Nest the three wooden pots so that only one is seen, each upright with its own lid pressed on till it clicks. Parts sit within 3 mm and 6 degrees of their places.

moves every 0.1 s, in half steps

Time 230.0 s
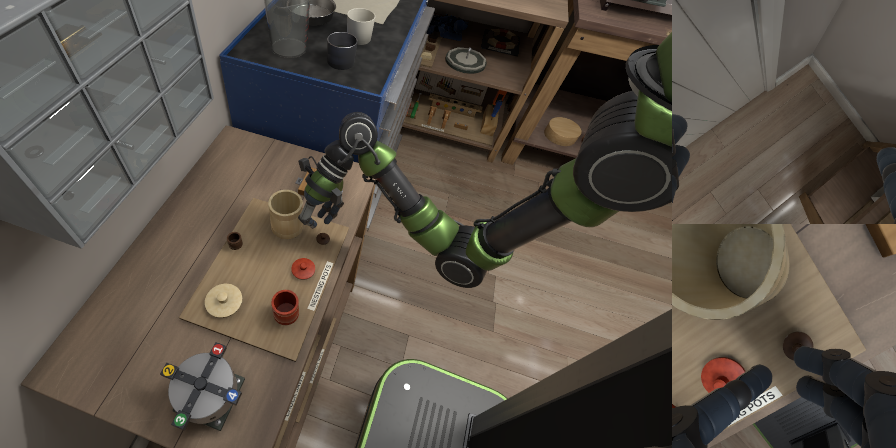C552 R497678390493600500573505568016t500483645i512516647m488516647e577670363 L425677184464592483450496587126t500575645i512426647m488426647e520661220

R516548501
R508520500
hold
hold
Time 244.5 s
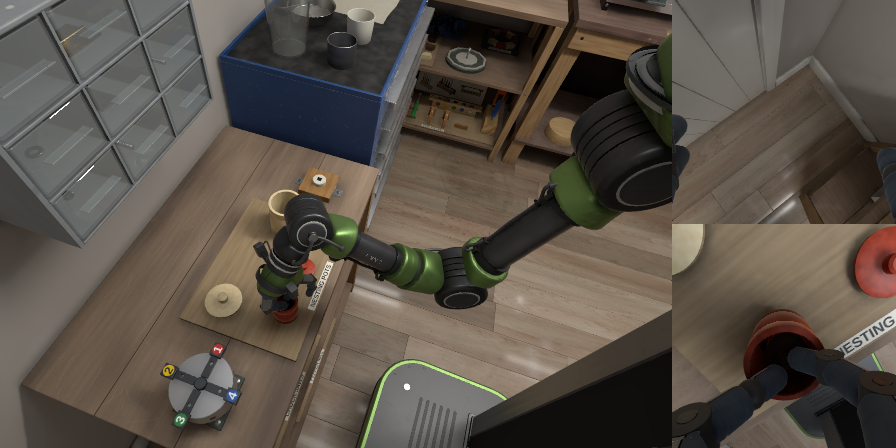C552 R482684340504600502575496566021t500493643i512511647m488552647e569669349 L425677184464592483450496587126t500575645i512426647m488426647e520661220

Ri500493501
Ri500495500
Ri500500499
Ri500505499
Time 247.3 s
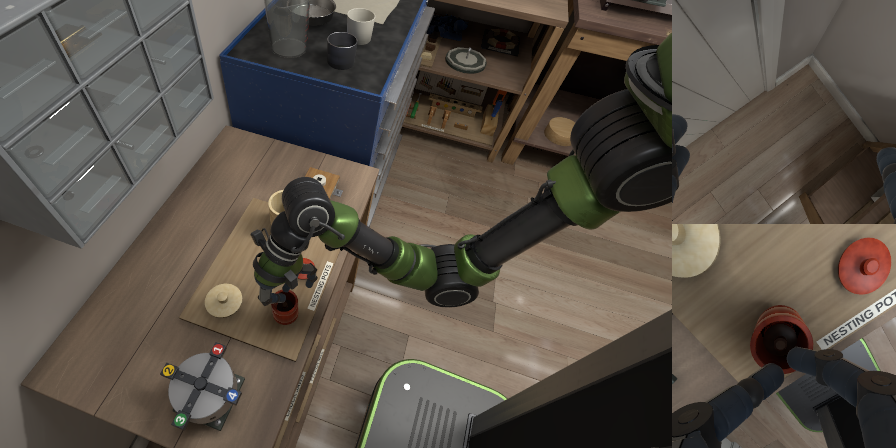C552 R482674340504600502575496566024t500491646i512511646m488552647e564667350 L425677184464592483450496587126t500575645i512426647m488426647e520661220

R503512500
R503532497503500500500
R503546497
R503548497
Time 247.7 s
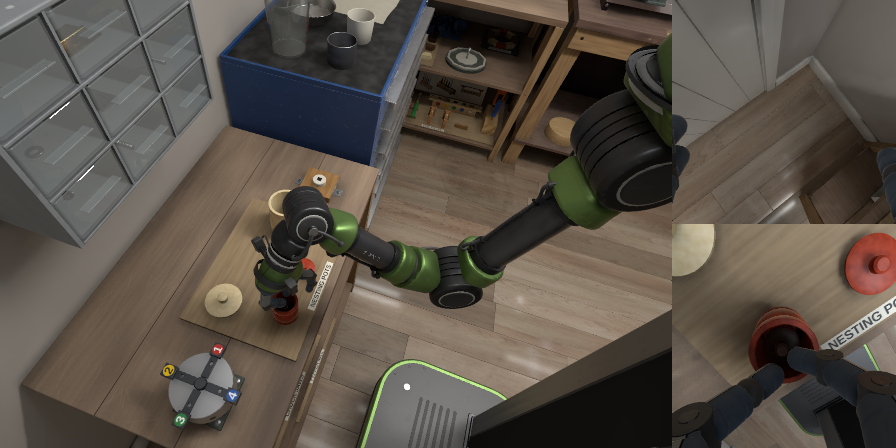C552 R482680340505600503575495566024t500491646i512511646m488552647e566668349 L425677184464592483450496587126t500575645i512426647m488426647e520661220

R503540500
R501528501
R501516501
Rt500499500
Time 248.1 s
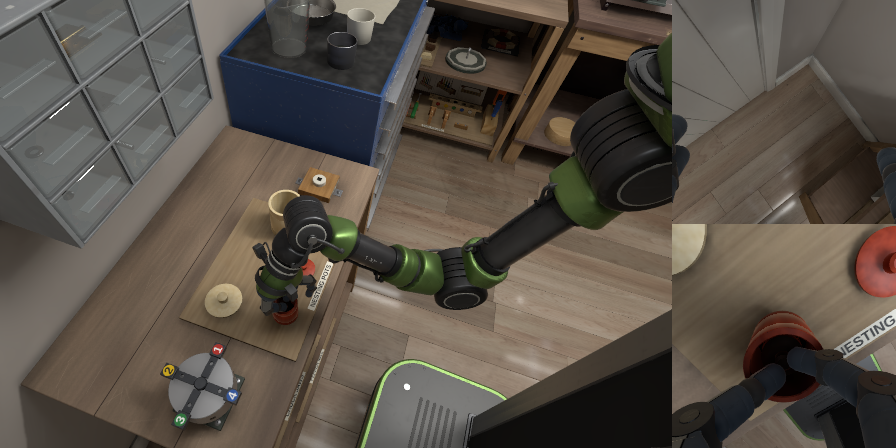C552 R482684340504600503575495566022t500492645i512511646m488552647e569669349 L425677184464592483450496587126t500575645i512426647m488426647e520661220

hold
Rt500496501i500501501
Rt500495502
Rt500499500i500498500
Rt500502499
Rt500505498i500498500
Rt500505498i500497500
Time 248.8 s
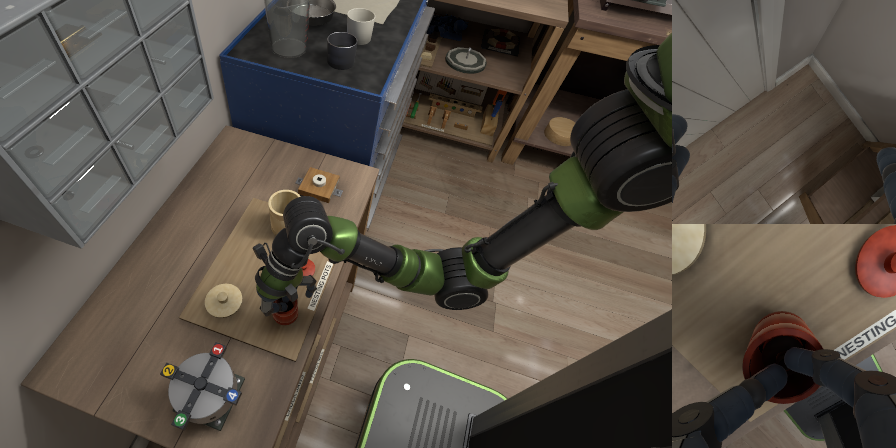C552 R482685340504600503575495566020t500494644i512509646m488552647e569669349 L425677184464592483450496587126t500575645i512426647m488426647e520661220

Rt500505498i500497499
Ri500496498
Ri500496498
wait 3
R503496500
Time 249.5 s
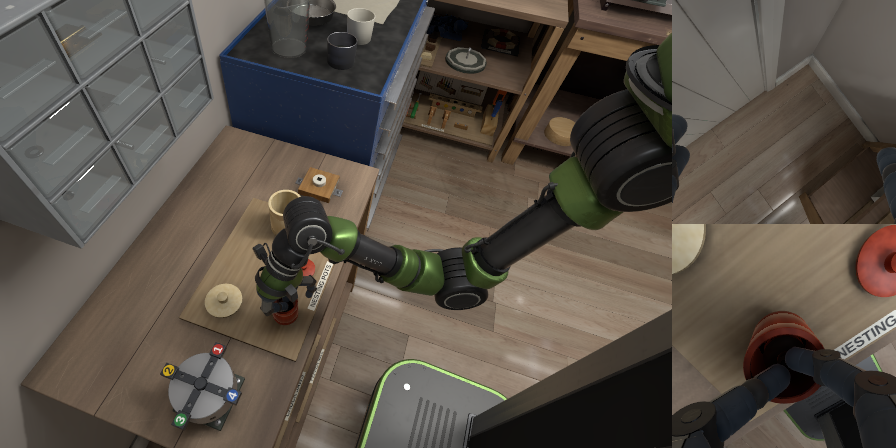C552 R482685339504600503575495566019t500495643i512510647m488552647e569669349 L425677184464592483450496587126t500575645i512426647m488426647e520661220

R503490500
R501476501
R501458501
R500436503
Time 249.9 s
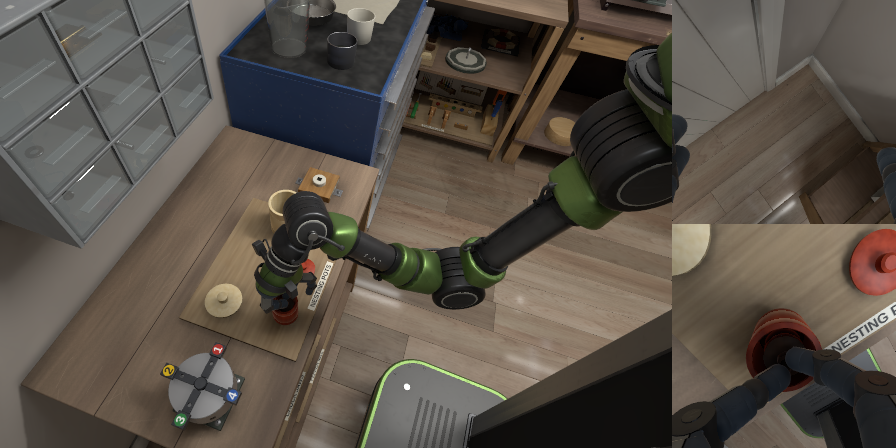C552 R482680339504600503575495566019t500496643i512510647m488552647e568668349 L425677184464592483450496587126t500575645i512426647m488426647e520661220

R502420504
R502420504
R503432503
R503458503
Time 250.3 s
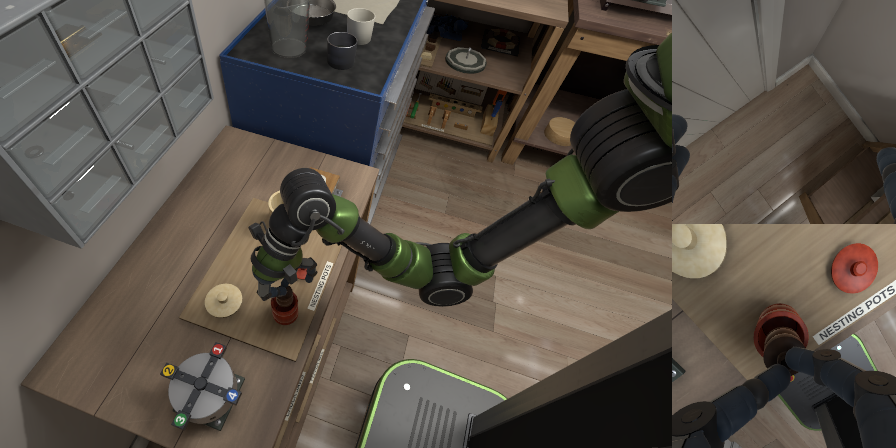C552 R482667340504600503575495566019t500496643i512510647m488552647e561666349 L425677184464592483450496587126t500575645i512426647m488426647e520661220

hold
hold
hold
hold
R500512500
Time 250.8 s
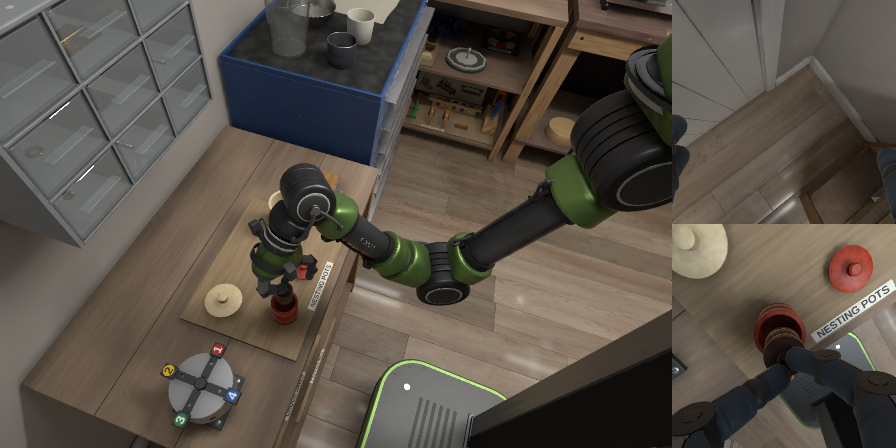C552 R482666340504600503575495566019t500496643i512510647m488552647e559665349 L425677184464592483450496587126t500575645i512426647m488426647e520661220

R499526501
R499536501
R500538500
R503540500
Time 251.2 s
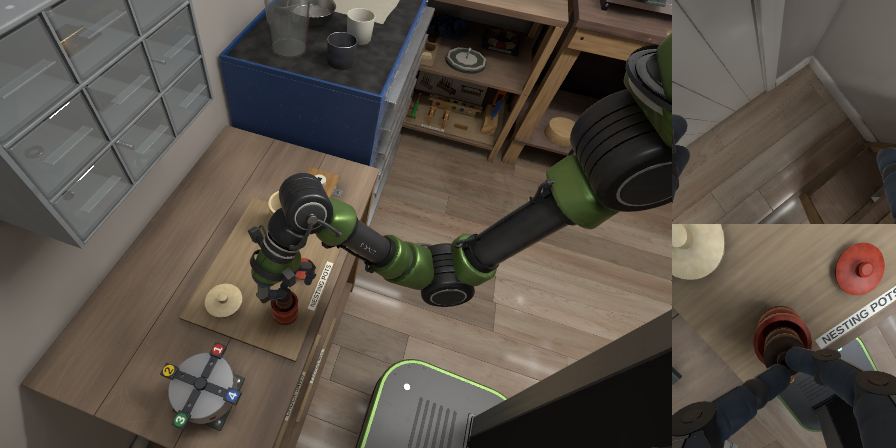C552 R481671340505600503575494566019t500496643i512510647m488552647e562666349 L425677184464592483450496587126t500575645i512426647m488426647e520661220

R503540500
R503540503
R501540501
R501536501
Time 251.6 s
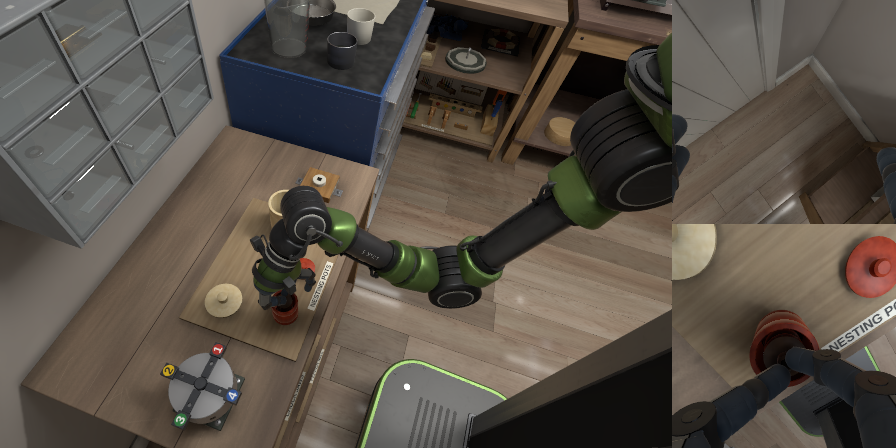C552 R481680340505600503575494566019t500496643i512510647m488552647e566668349 L425677184464592483450496587126t500575645i512426647m488426647e520661220

R503532500
R503526500
R501518501
R501510501
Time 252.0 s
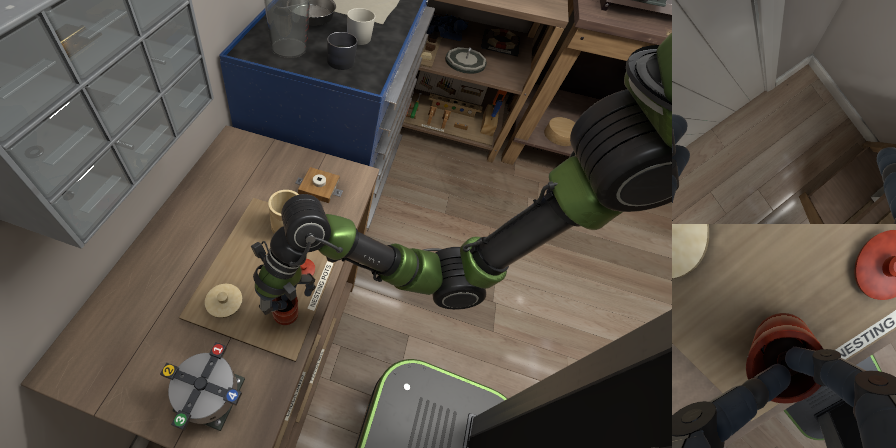C552 R481684340505600503575494566019t500496643i512510647m488552647e568669349 L425677184464592483450496587126t500575645i512426647m488426647e520661220

hold
hold
hold
Rt500499500i500502500
hold
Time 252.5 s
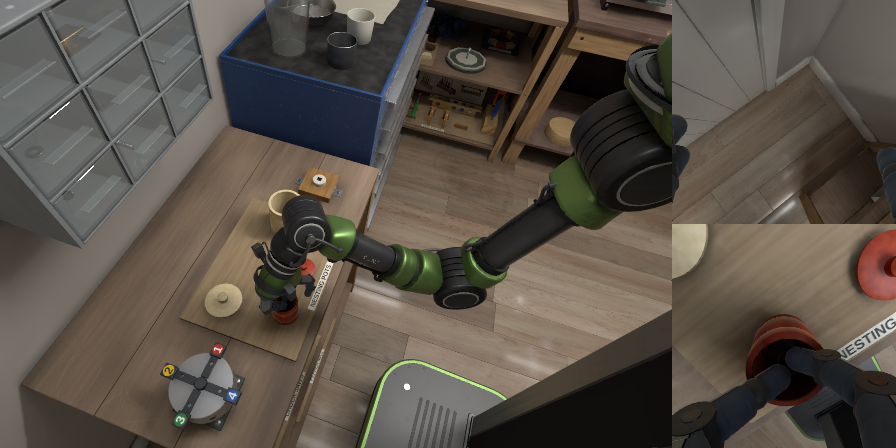C552 R481685340504600503575495566019t500496643i512510647m488552647e569669349 L425677184464592483450496587126t500575645i512426647m488426647e520661220

hold
hold
hold
Rt500501500
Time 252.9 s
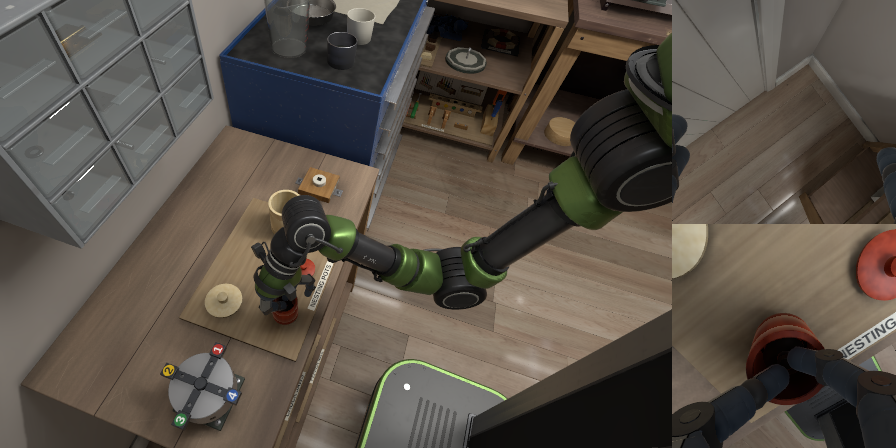C552 R481685340504600503575495566020t500495643i512511647m488552647e569669349 L425677184464592483450496587126t500575645i512426647m488426647e520661220

hold
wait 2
R501492501
R501484501
R501470501
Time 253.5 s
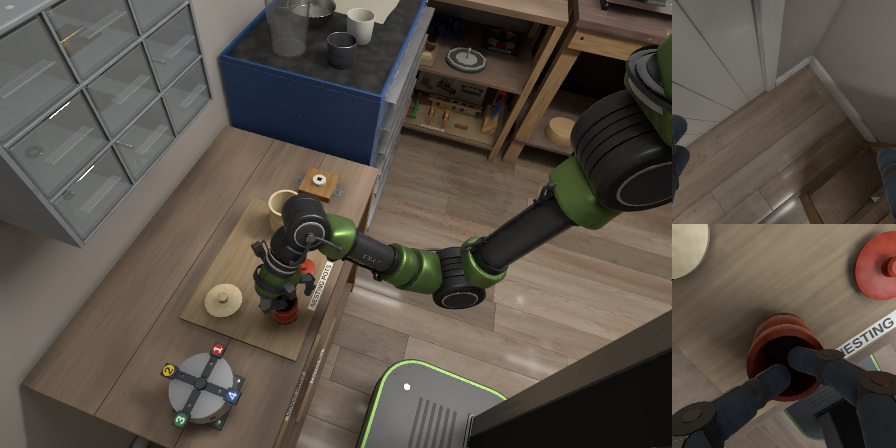C552 R481684340504600503575494566019t500496643i512512647m488552647e568669349 L425677184464592483450496587126t500575645i512426647m488426647e520661220

R503460500
R503452500
R503456500
R503468503
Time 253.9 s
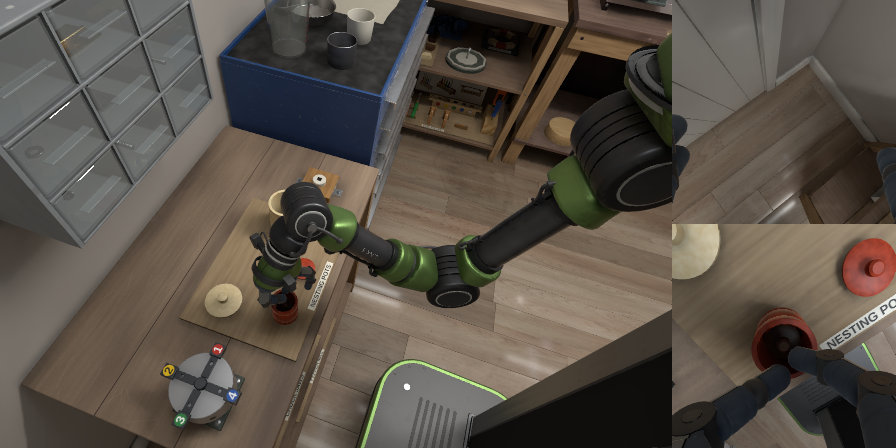C552 R481676340504600503575495566019t500496643i512512647m488552647e565667349 L425677184464592483450496587126t500575645i512426647m488426647e520661220

hold
hold
hold
R509492520t500488502i500504500m500496500
R515486545m500488500
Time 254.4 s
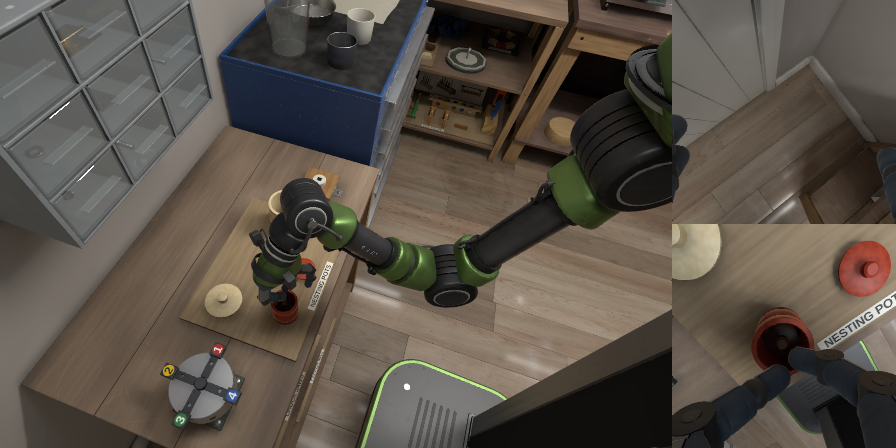C552 R482674341504600503575495566021t500494644i512512647m488552647e564667350 L425677184464592483450496587126t500575645i512426647m488426647e520661220

R526488580m500488500
R533502604500500503500m500488500
R536526612m500488500
R536548604m500488500
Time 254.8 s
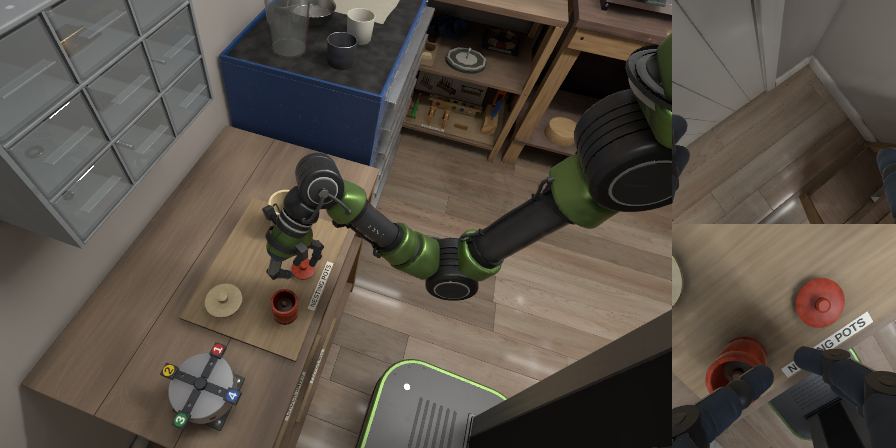C552 R486674357503600503575496566026t500484645i512515647m488538647e567668355 L425677184464592483450496587126t500575645i512426647m488426647e520661220

R526564574m500488500
R515564542m500488500
R506544517m500488500
Rm500488500
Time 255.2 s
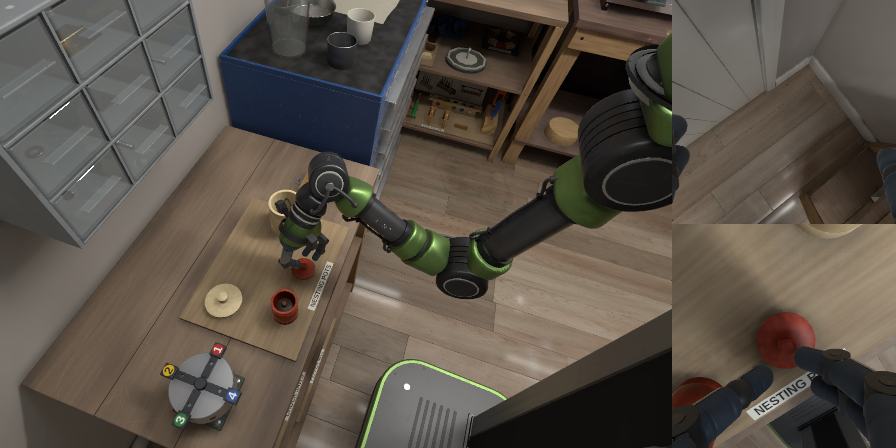C552 R489684366503600503575496566020t500484645i512516647m488526647e574670356 L425677184464592483450496587126t500575645i512426647m488426647e520661220

Rt500503499i500497499m500500499
R503500500t500499500i500500499m500497500
Rt500499500i500501500m500497500
Ri500501500
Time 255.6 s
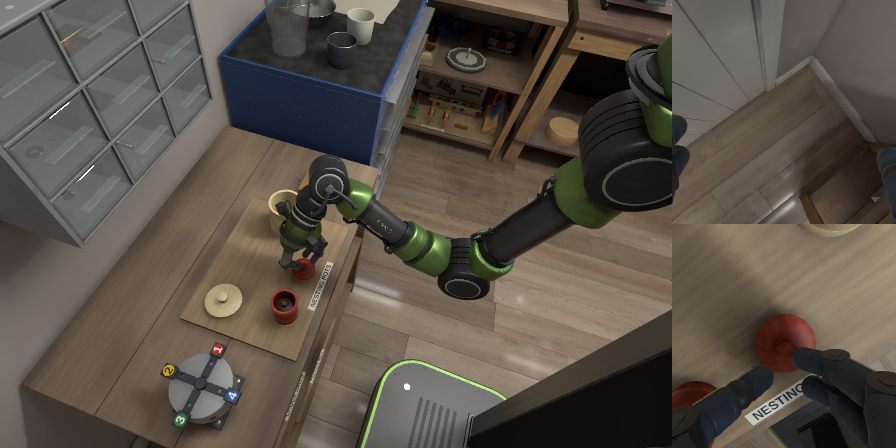C552 R490686367503600503575495566016t500484645i512515646m488519647e575670356 L425677184464592483450496587126t500575645i512426647m488426647e520661220

Ri500501501
R503506503
R504520507
R504528507
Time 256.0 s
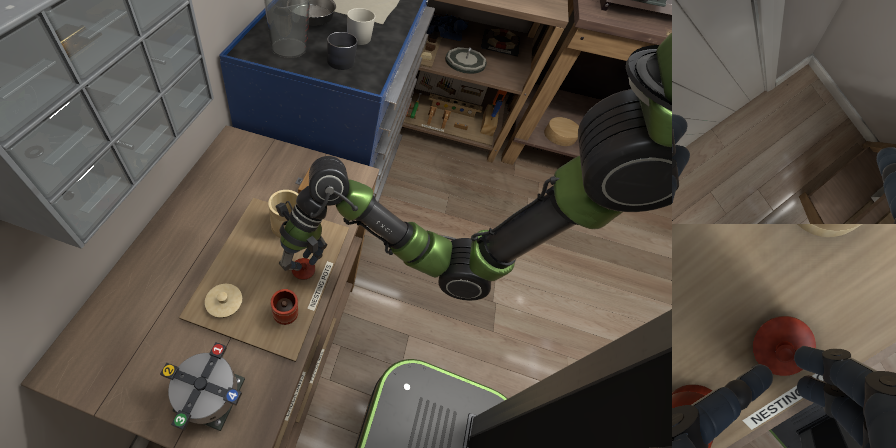C552 R490688367503600504575495566016t500483645i512516647m488516647e575670356 L425677184464592483450496587126t500575645i512426647m488426647e520661220

R504528504
R504520501
hold
hold
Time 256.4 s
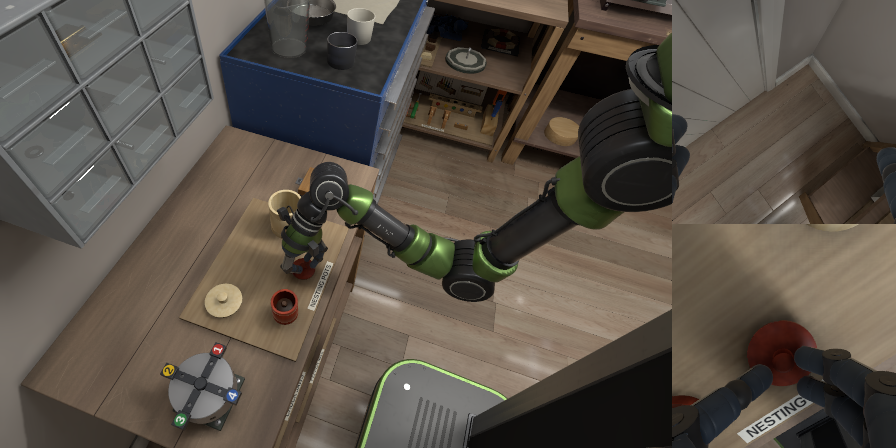C552 R490691367503600503575495566016t500483645i512516647m488516647e577671355 L425677184464592483450496587126t500575645i512426647m488426647e520661220

hold
Rt500504500i500495500m500496500
Ri500494500m500495500
Rt500505500m500495500
R501500501t500505500i500494500m500495500
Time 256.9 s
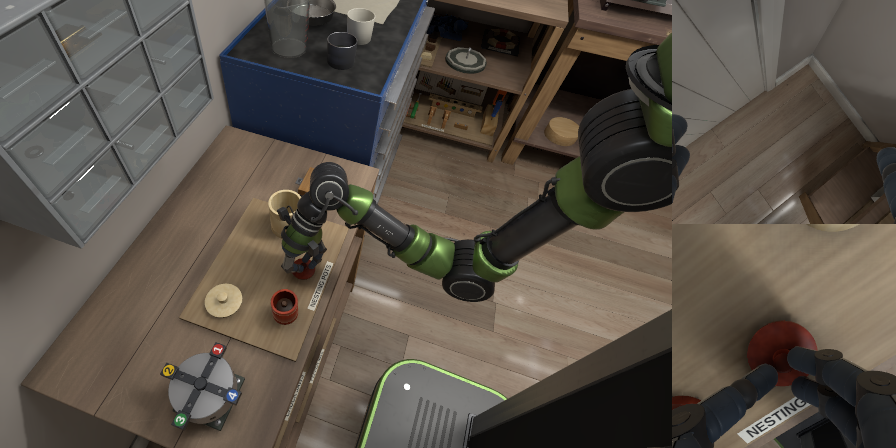C552 R490691367503600503575495566007t500488645i512511647m488512647e577671355 L425677184464592483450496587126t500575645i512426647m488426647e520661220

Rt500505500i500494500m500495500
Rt500505500i500494500m500495500
R501498501t500499500i500499499m500495500
Rt500502499i500496498m500499499
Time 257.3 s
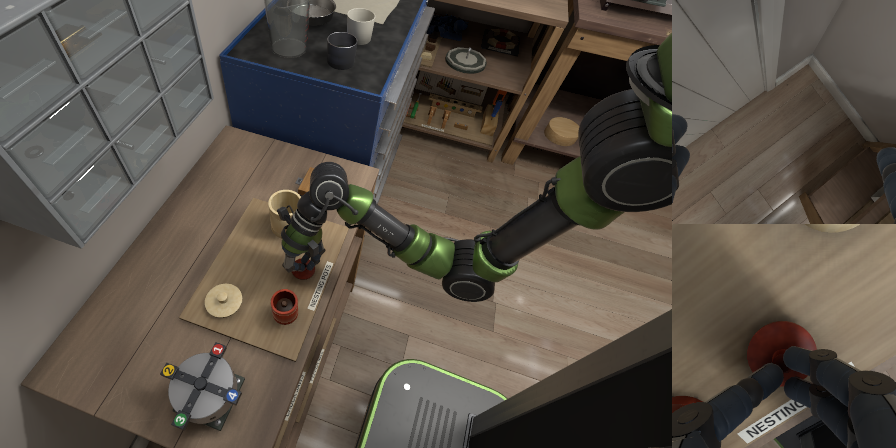C552 R490691367503600504575495566000t500490646i512509648m488506647e577671355 L425677184464592483450496587126t500575645i512426647m488426647e520661220

Rt500505497i500494496m500498498
Ri500494498
Rt500505498i500494498m500498499
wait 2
R501494501
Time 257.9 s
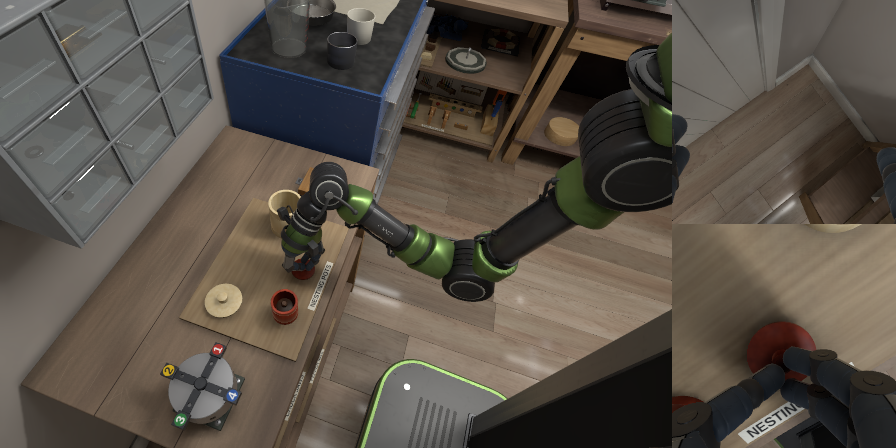C552 R490691367503600504575495566000t500492645i512508647m488504645e577671355 L425677184464592483450496587126t500575645i512426647m488426647e520661220

R501484501
R501460501
R501436499
R498408490499500499500
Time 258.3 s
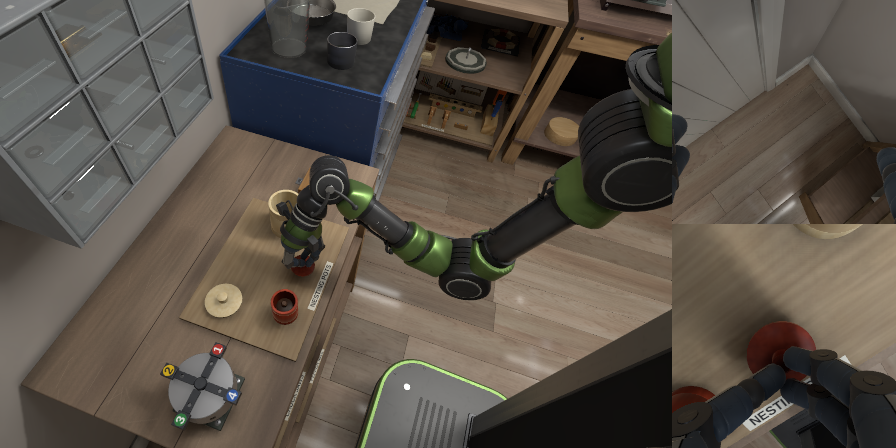C552 R490687367503600504575495566000t500492644i512509648m488504645e574670356 L425677184464592483450496587126t500575645i512426647m488426647e520661220

R495394476
R486400448
R477418420
R471446397
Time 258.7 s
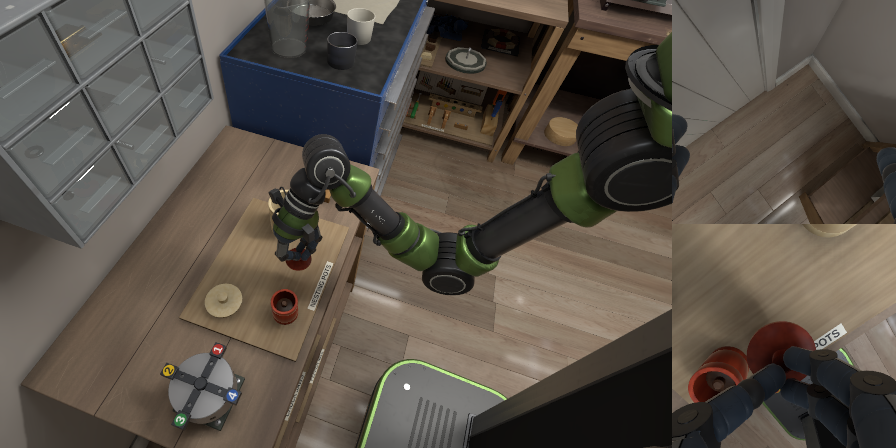C552 R488670362504600503575495566000t500492644i512509648m488504645e564667356 L425677184464592483450496587126t500575645i512426647m488426647e520661220

R469470390
R474494406
R483508431
R492510462
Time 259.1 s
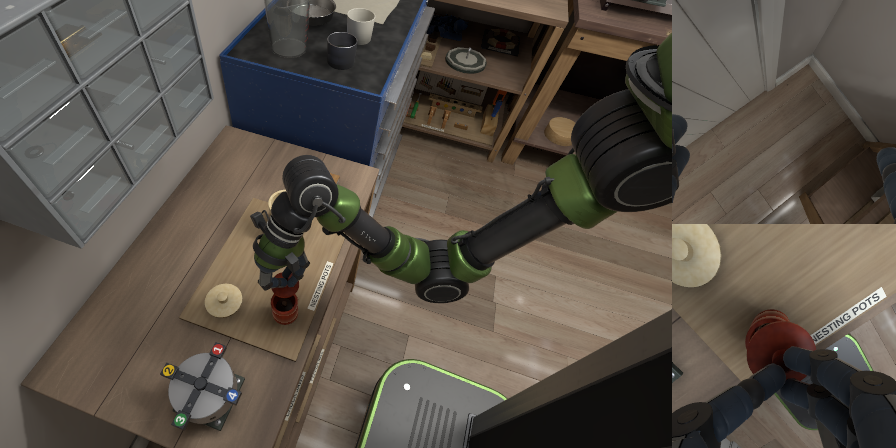C552 R482666342504600503575495566000t500492644i512509648m488504645e559665350 L425677184464592483450496587126t500575645i512426647m488426647e520661220

hold
hold
hold
R502522504
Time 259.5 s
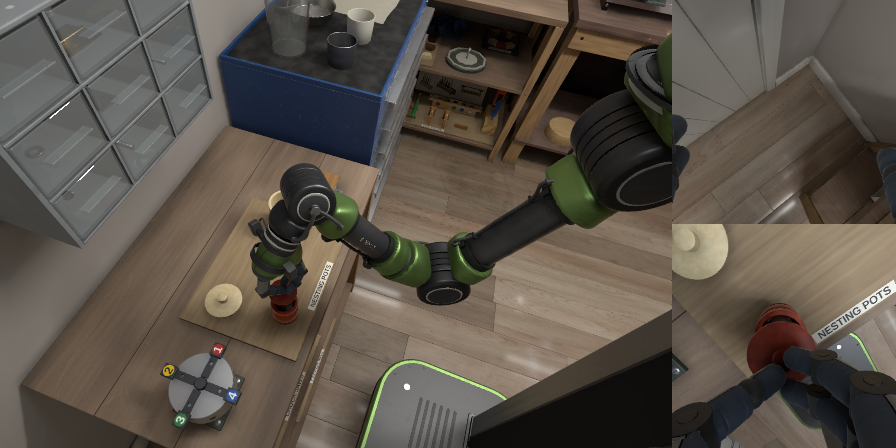C552 R482666340504600503575495566000t500492644i512509648m488504645e560665350 L425677184464592483450496587126t500575645i512426647m488426647e520661220

R502542504
R503552503
R504544501
R501532501
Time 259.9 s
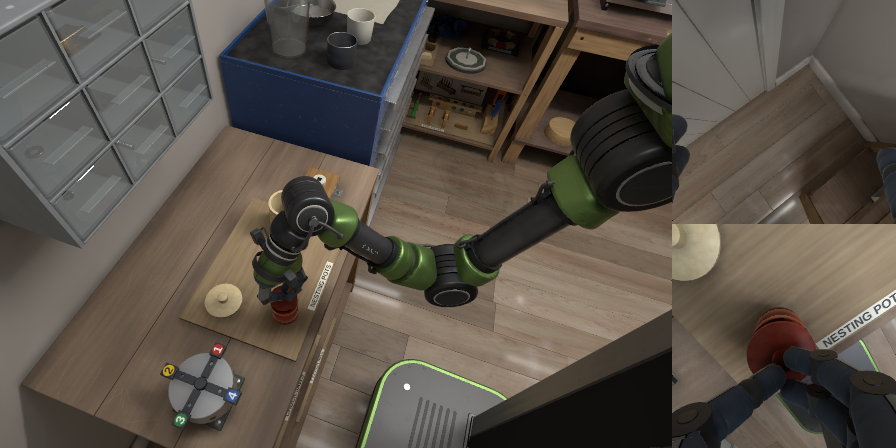C552 R482675341504600503575495566000t500492644i512509648m488504645e564667350 L425677184464592483450496587126t500575645i512426647m488426647e520661220

R501522501
R501516501
R503516500
R503518500
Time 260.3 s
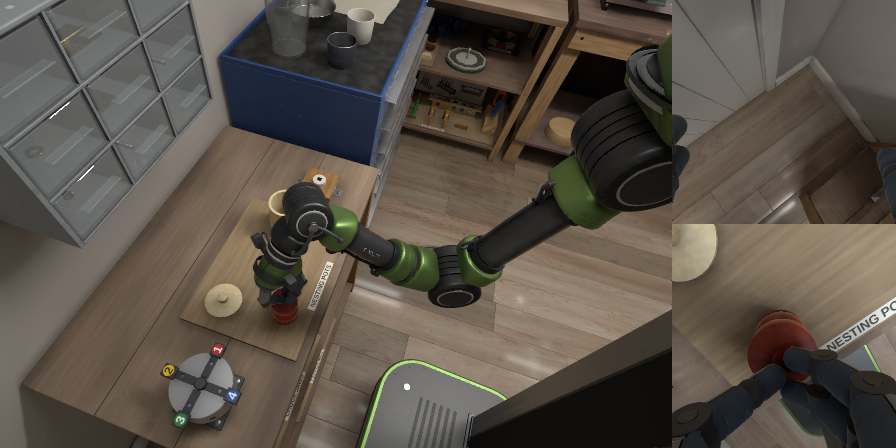C552 R482677341504600503575495566000t500492644i512509648m488504645e566668350 L425677184464592483450496587126t500575645i512426647m488426647e520661220

R504520501
hold
hold
R503516503
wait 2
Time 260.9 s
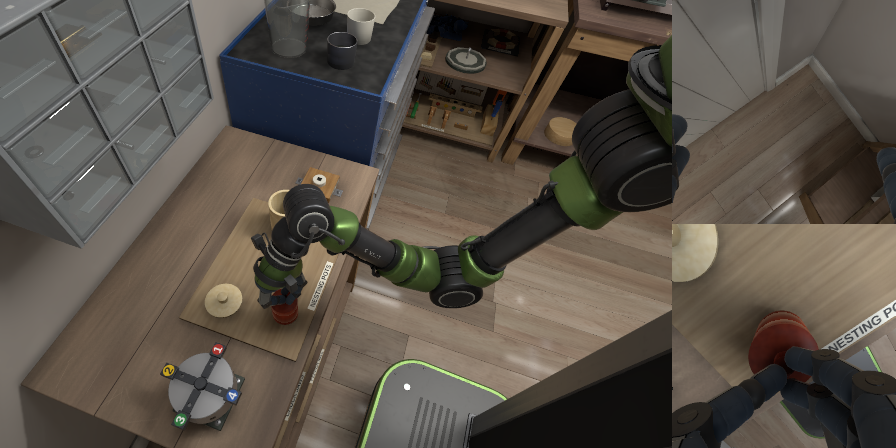C552 R481678340503600503575496566000t500493644i512509647m488504645e566668350 L425677184464592483450496587126t500575645i512426647m488426647e520661221

R504506501
R504496501
R504490501
R504482501
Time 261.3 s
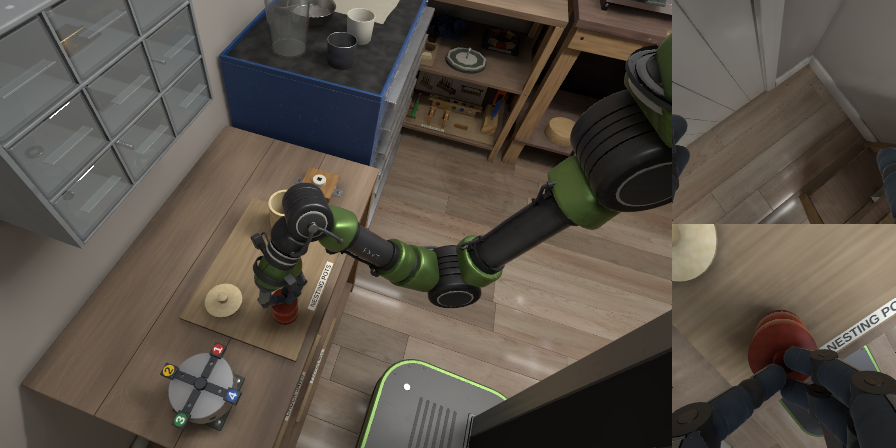C552 R482678341504600503575495566000t500493644i512509648m488504645e566668349 L425677184464592483450496587126t500575645i512426647m488426647e520661220

R504460501500504500500
R503434503500510500500
R497408511500516500500
R492392523500522500500
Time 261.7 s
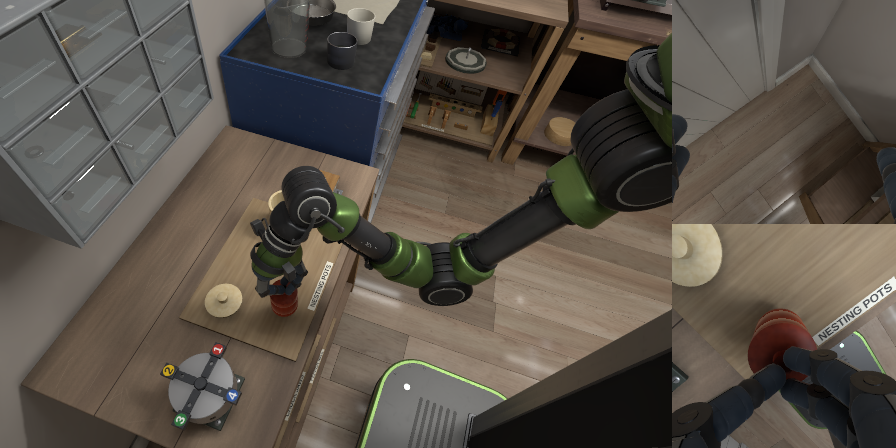C552 R481666342504600503579495561000t500492644i512508648m488504645e561666350 L425677184464592483450496587126t500575645i512426647m488426647e520661220

R481394549500524500500
R473410574500524500500
R465436600500524500500
R463456614500524500500
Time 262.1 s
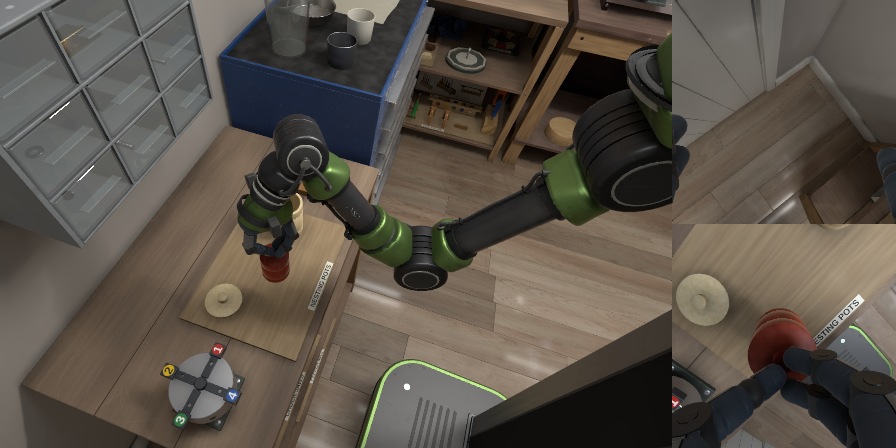C552 R476651355504600502587495549000t500492644i512508648m488504645e548659354 L425677184464592483450496587126t500575645i512426647m488426647e520661220

R469468622500524500500
R482470626500524500500
R497472627501524501500
R510474626501524501500
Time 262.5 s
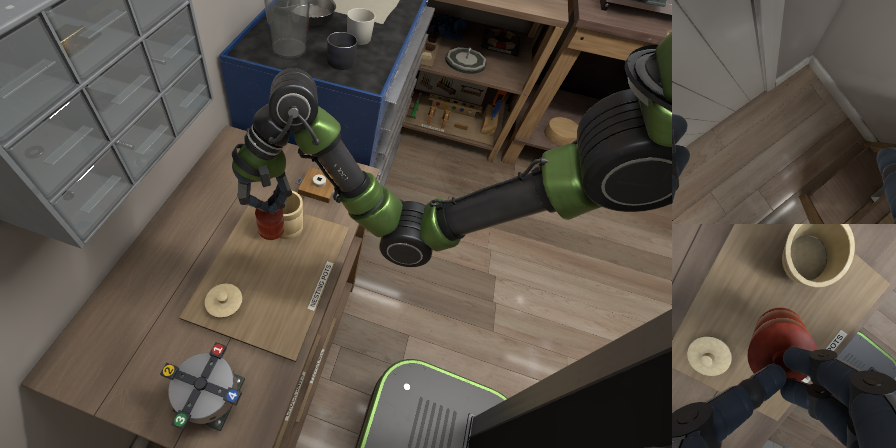C552 R473646377505600501593495535000t500492644i512508648m488504645e543654365 L425677184464592483450496587126t500575645i512426647m488426647e520661220

R520480624501524501500
R524490617500522500500
R520508591500518500500
R514524561501514501500
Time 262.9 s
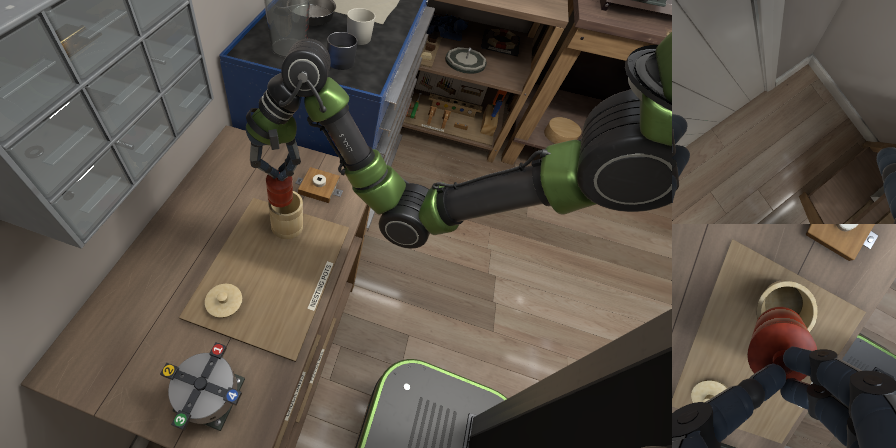C552 R476645396505600500597496523000t500492644i512508648m488504645e544652374 L425677184464592483450496587126t500575645i512426647m488426647e520661220

R508524530
R505514513501504501500
R503502503
hold
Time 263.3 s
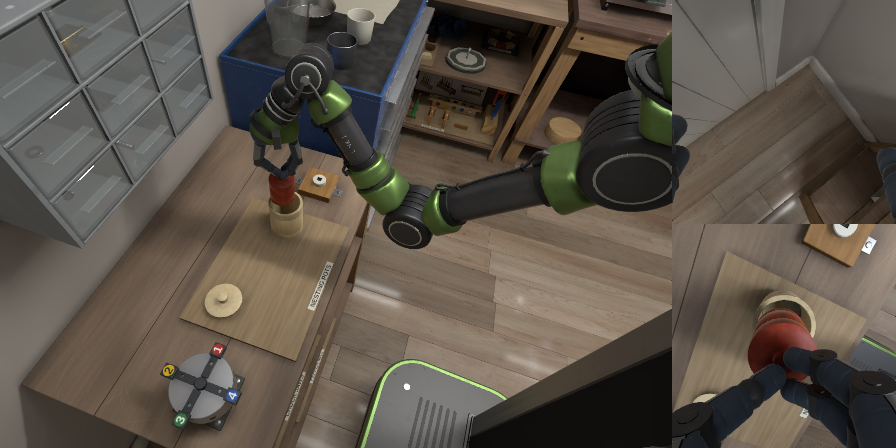C552 R476648398504600500598496520000t500492644i512508648m488504645e546653375 L425677184464592483450496587126t500575645i512426647m488426647e520661220

hold
hold
hold
hold
R507518501
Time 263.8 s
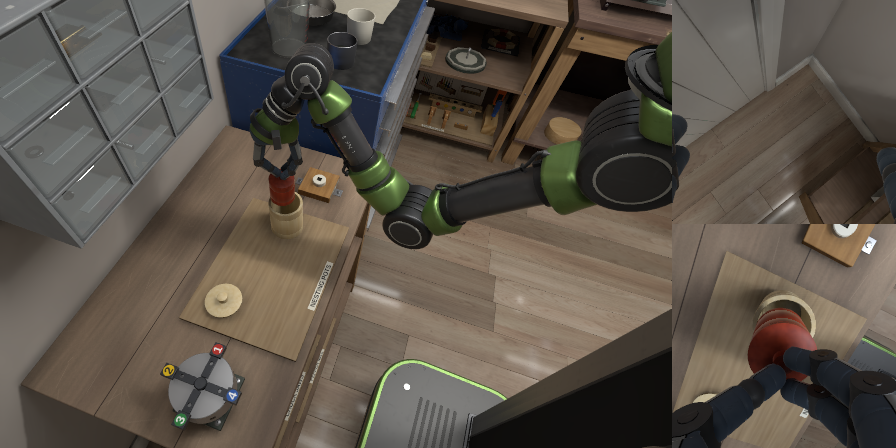C552 R476648398504600501598496520000t500492644i512508648m488504645e546653375 L425677184464592483450496587126t500575645i512426647m488426647e520661220

R511536503499500499500
R511556503
R507560501497500500500
R506566500
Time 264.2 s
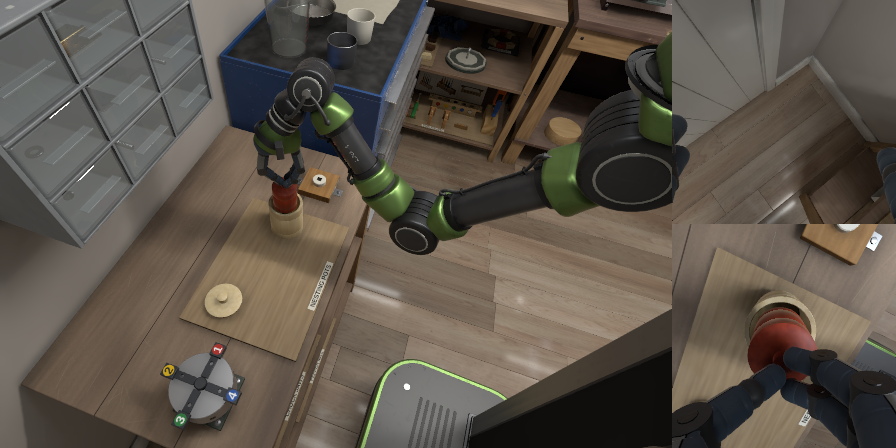C552 R477656398505600500598495520000t500492644i512508648m488504645e550657373 L425677184464592483450496587126t500575645i512426647m488426647e520661220

R504564501
R504566501
R503564500
R503558500
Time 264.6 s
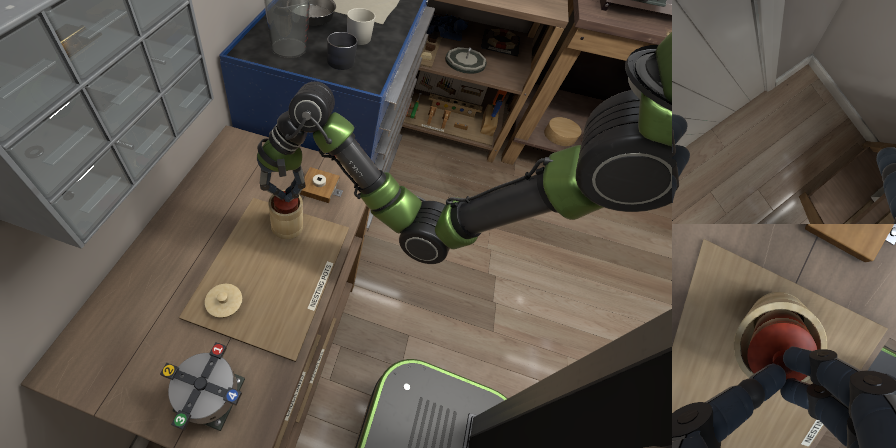C552 R478666398505600499598496521000t500492644i512508648m488504645e556661371 L425677184464592483450496587126t500575645i512426647m488426647e520661220

R503548500
R501534501
R501524501
hold
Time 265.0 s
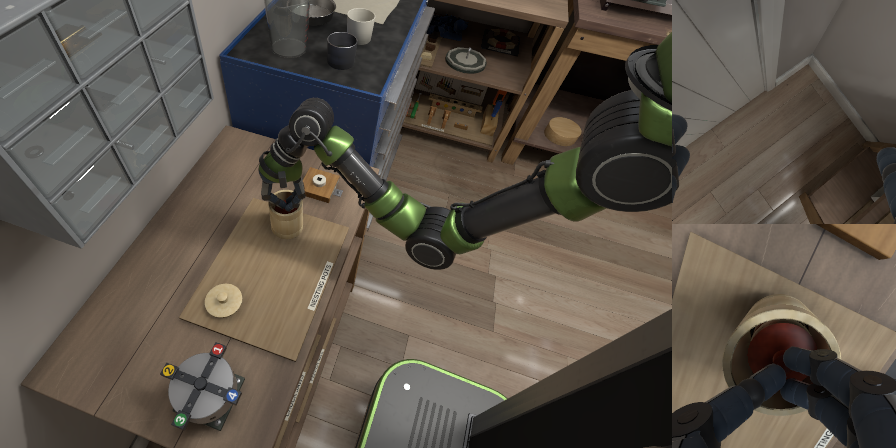C552 R478675398505600499598496521000t500492644i512508648m488504645e559663369 L425677184464592483450496587126t500575645i512426647m488426647e520661220

hold
hold
R503500500
Rt500501500i500496498m500502501
Rt500497500i500500498m500505501
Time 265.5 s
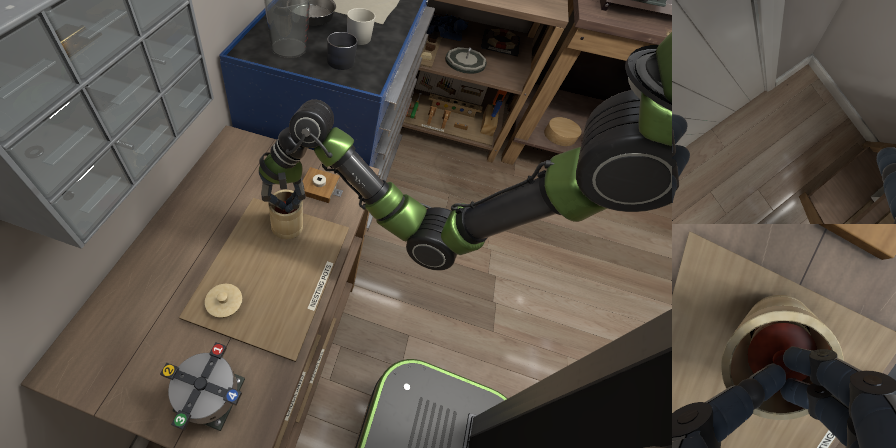C552 R478676398504600499598496520000t500492645i512508647m488505645e559663369 L425677184464592483450496587126t500575645i512426647m488426647e520661220

Rt500495501i500503499m500507502
Rt500494501i500504499m500506501
Ri500504500
Rt500498500m500502500
hold
